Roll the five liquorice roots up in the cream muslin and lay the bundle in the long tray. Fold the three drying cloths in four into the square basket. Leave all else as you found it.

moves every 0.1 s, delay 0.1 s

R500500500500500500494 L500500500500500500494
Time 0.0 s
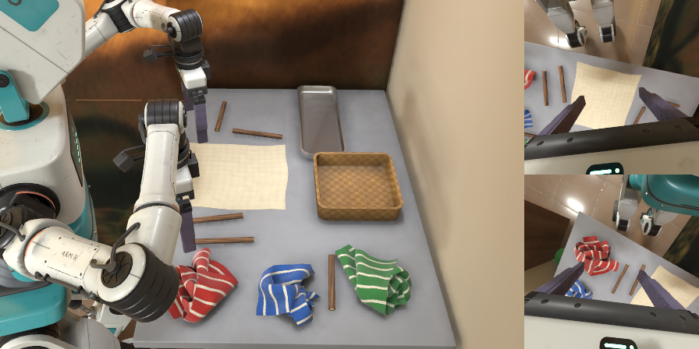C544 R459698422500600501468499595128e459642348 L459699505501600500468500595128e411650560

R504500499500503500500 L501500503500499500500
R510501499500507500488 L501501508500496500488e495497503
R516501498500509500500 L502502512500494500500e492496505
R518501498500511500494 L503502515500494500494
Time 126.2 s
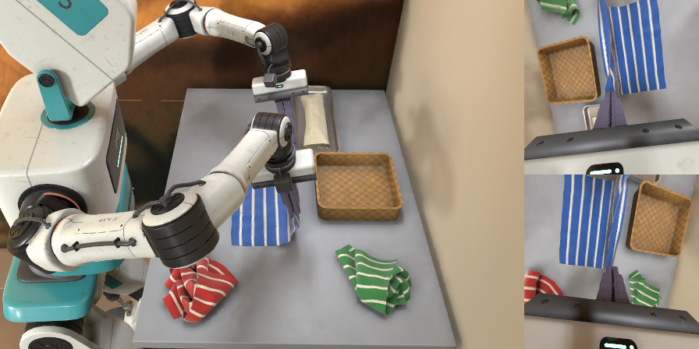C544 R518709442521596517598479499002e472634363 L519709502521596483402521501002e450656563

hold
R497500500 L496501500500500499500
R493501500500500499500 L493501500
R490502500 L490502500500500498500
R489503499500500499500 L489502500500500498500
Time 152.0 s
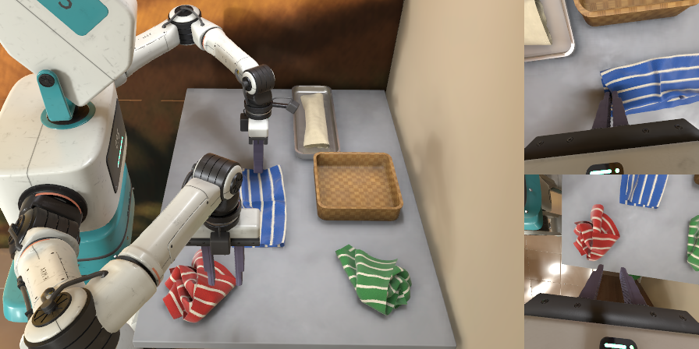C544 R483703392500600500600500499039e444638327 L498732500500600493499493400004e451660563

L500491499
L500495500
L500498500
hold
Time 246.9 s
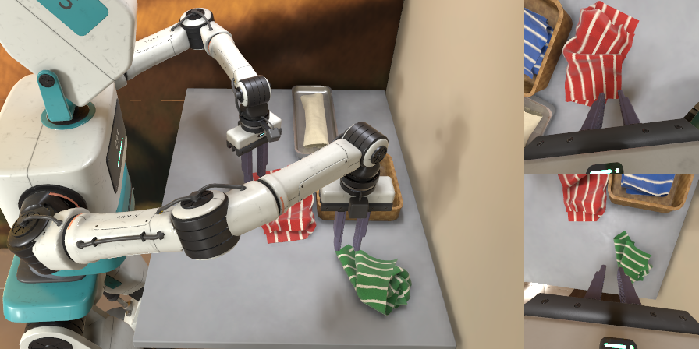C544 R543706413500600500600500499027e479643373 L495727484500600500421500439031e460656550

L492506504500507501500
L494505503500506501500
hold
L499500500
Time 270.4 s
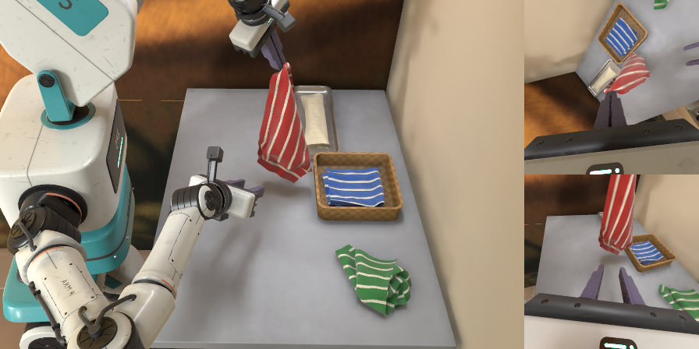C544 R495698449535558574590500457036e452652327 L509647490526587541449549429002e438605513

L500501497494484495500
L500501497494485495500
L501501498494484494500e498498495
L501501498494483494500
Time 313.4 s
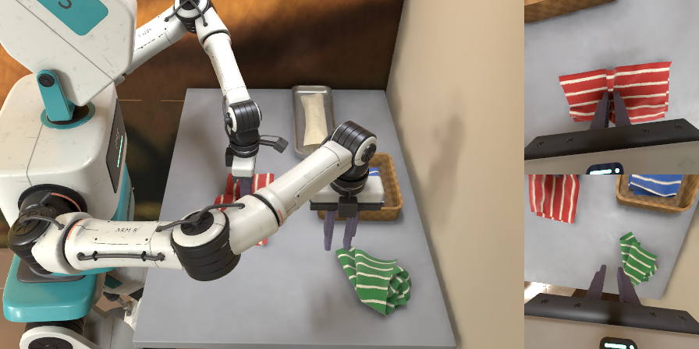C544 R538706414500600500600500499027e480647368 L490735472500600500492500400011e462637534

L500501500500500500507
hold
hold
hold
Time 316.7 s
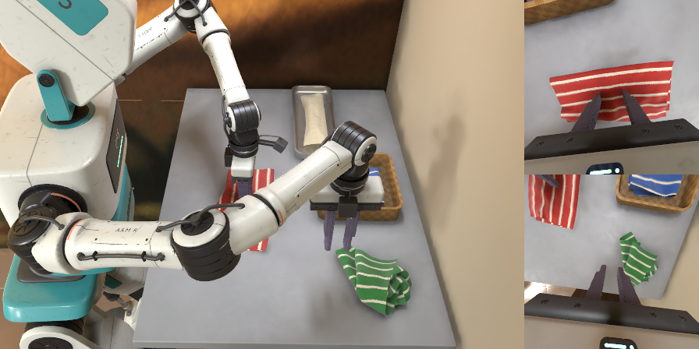C544 R538706414500600500600500499027e480647368 L490734470500600500492500400052e462636533

L500504499
L500503500
L500502500
hold
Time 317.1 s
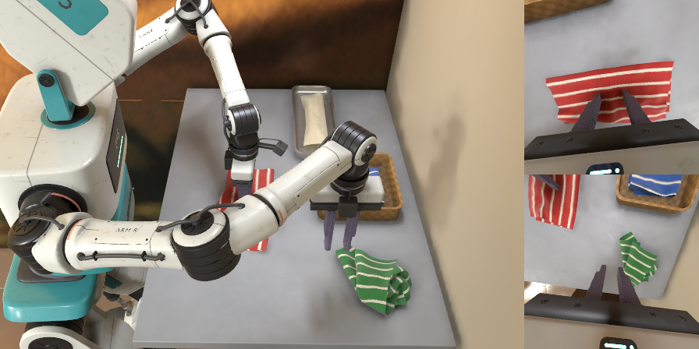C544 R538706414500600500600500499027e480647368 L490735469500600500492500400052e462637532

hold
L500501500500500500496
hold
L500501500500500500496
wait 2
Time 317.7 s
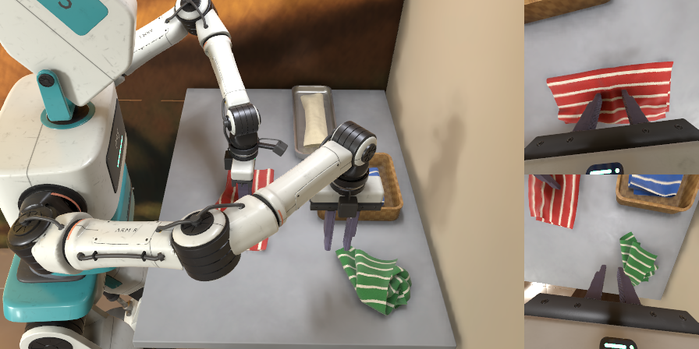C544 R538706414500600500600500499027e480648368 L490735469500600500492500400048e462637532

hold
L500501500500500500495
hold
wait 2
L500501500500500500496
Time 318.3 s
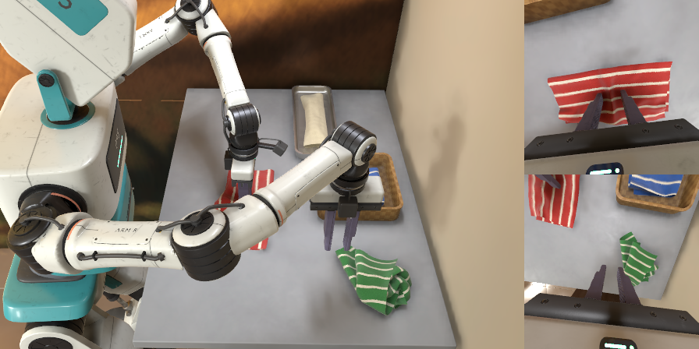C544 R538706414500600500600500499027e480647368 L490735469500600500492500400043e462637532

hold
hold
hold
L500501500500500500496
hold
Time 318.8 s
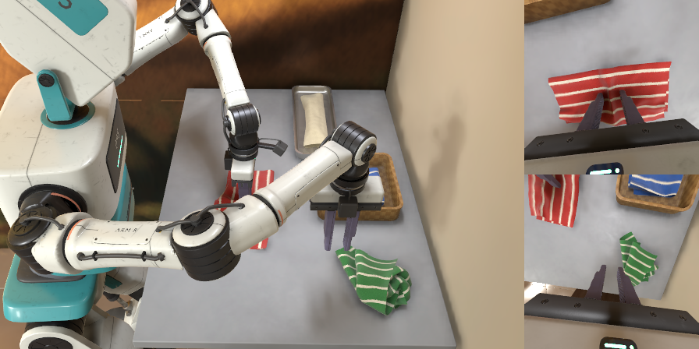C544 R538706414500600500600500499027e480647368 L490735469500600500492500400039e462637532

hold
hold
L500501500500500501496
hold
hold
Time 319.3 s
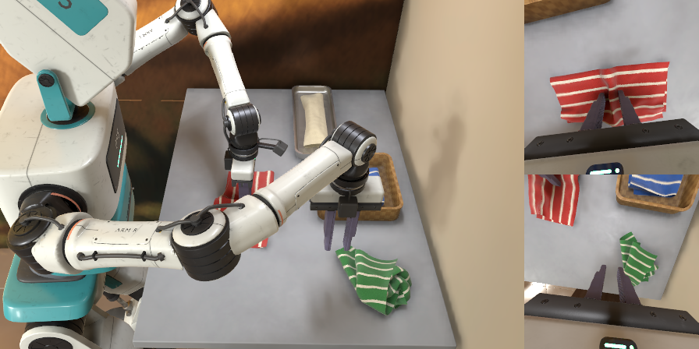C544 R538706414500600500600500499027e480647368 L490735469500600500492500400032e462637532

hold
L500501501500500500496
hold
hold
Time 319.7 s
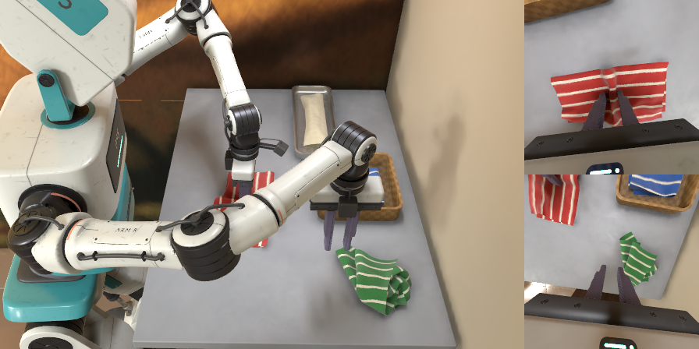C544 R538706414500600500600500499027e480647368 L490735469500600500492500400028e463637532

L500501500
L500501500500500500496
hold
hold
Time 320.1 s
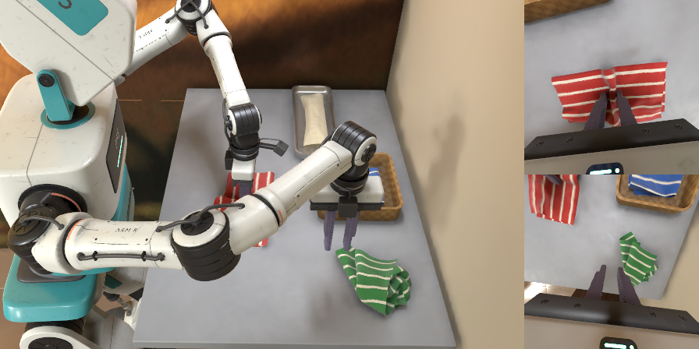C544 R538706414500600500600500499027e480647368 L490735469500600500492500400024e463637532

hold
L500501500500500500495
Le499497497
hold
hold
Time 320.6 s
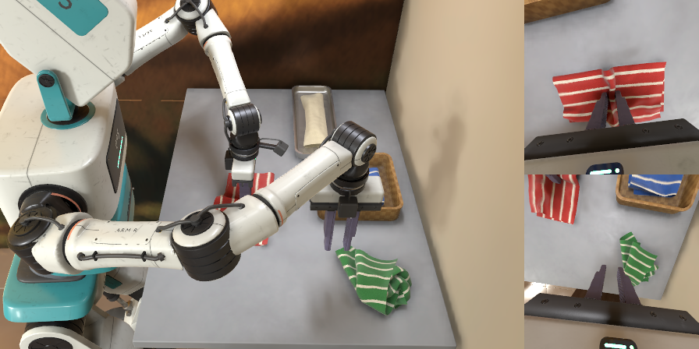C544 R538706414500600500600500499027e480648368 L490735469500600500492500400019e462637532

R500500500
L500501500500500500496
hold
hold
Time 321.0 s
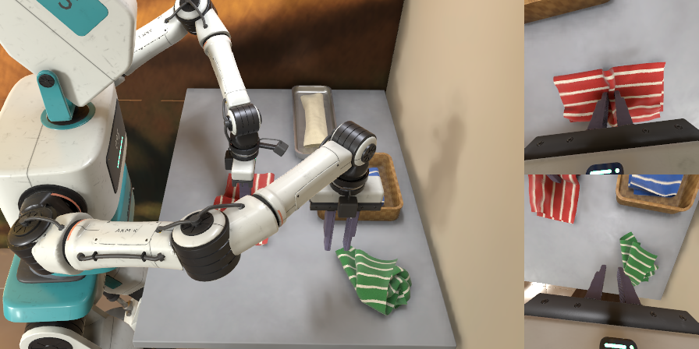C544 R538706414500600500600500499027e480648368 L490735469500600500492500400015e462636532

hold
L500501500500500500496
hold
hold
hold
L500501500500500500496
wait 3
L500501500500500500494
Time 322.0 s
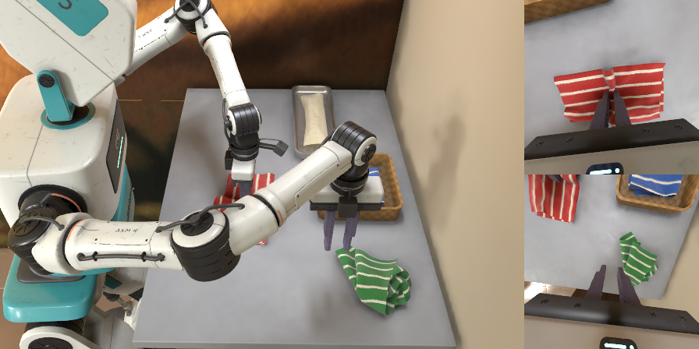C544 R538706414500600500600500499027e480648368 L490735469500600500492500400011e462636532

L500501500500500500494
L500501500500500500495
L500501500500500500495
L500501500500500500495
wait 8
L500500500
L500498500500500500510
L500497501500500500506
L500497501500500500516
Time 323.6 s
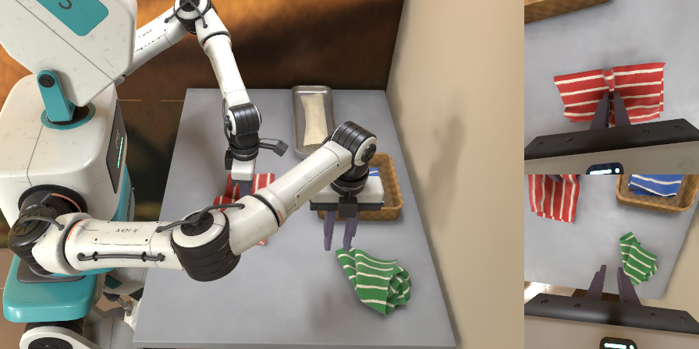C544 R538706414500600500600500499027e480648368 L490735469500600500492500400010e462636531

L500498502
L500499503
L501500503
L501501502
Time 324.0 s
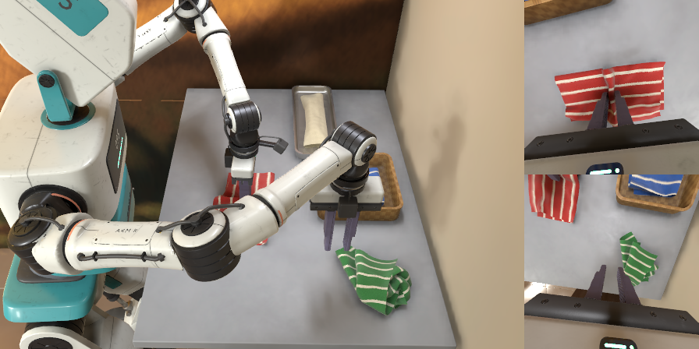C544 R538706414500600500600500499027e480648368 L490734470500600500492500400024e462636532

L500502501
L500503500
L500503500
L500503500
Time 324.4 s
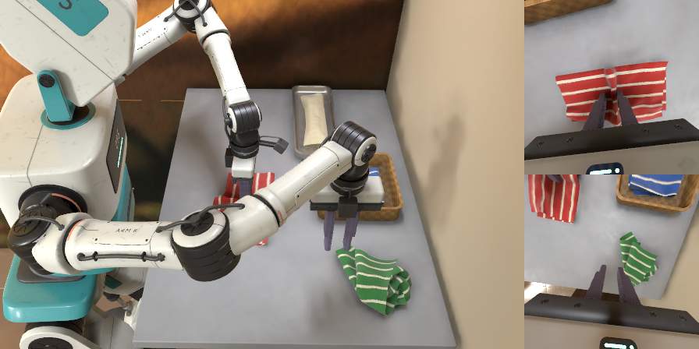C544 R538706414500600500600500499027e480648368 L490735471500600500492500400026e462636533

hold
hold
L500501500500500500495
hold
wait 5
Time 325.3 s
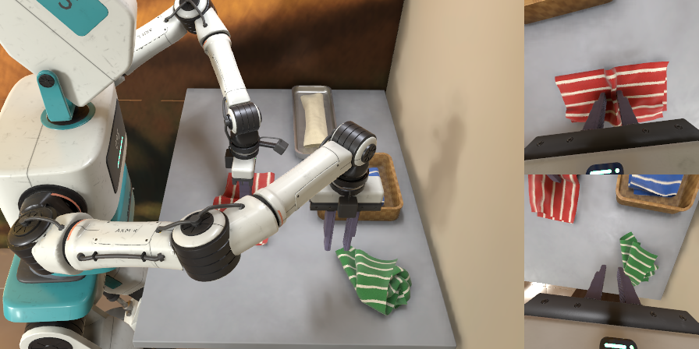C544 R538706414500600500600500499027e480648368 L490735471500600500492500400026e462636533

hold
L500501500500500500496
hold
hold
